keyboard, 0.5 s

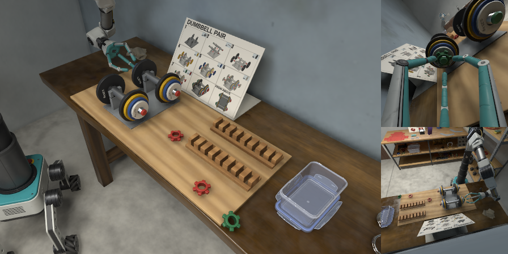R -265 702 1214, 69 14 -71, -33 93 -14, 50, tips 0 -32 200, 28 15 200, -27 16 199. Base. Camera 797, 0 66 75, 100 0 0

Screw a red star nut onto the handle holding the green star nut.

> a70 r37 w42 k10 q6 j25 x1
